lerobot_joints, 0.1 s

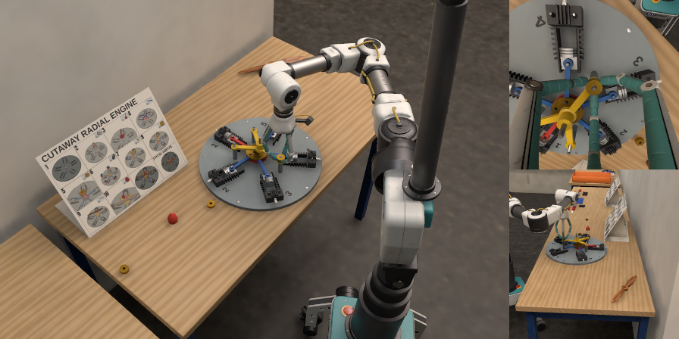R joints 90 81 -75 123 -87 97 155, 390 -321 87, 0 0 -100, 38 92 0, 22, tips 0 -17 199, 15 8 199, -15 9 199. Torso joints 252. Base. Camera 273 819 1346, 12 -64 -76, -99 -17 -1
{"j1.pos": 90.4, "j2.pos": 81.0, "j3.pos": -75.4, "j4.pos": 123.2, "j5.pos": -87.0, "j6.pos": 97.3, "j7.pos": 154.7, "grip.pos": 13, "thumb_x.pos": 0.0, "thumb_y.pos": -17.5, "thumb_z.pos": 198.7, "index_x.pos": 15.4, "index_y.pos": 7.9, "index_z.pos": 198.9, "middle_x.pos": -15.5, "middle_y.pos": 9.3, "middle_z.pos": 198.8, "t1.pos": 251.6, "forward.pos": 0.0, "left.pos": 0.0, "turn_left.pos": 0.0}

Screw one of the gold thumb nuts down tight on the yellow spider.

{"j1.pos": 90.2, "j2.pos": 81.1, "j3.pos": -75.1, "j4.pos": 123.3, "j5.pos": -87.0, "j6.pos": 97.1, "j7.pos": 154.6, "grip.pos": 14, "thumb_x.pos": 0.0, "thumb_y.pos": -18.9, "thumb_z.pos": 198.6, "index_x.pos": 15.5, "index_y.pos": 8.5, "index_z.pos": 198.8, "middle_x.pos": -17.0, "middle_y.pos": 9.7, "middle_z.pos": 198.8, "t1.pos": 251.6, "forward.pos": 0.0, "left.pos": 0.0, "turn_left.pos": 0.0}
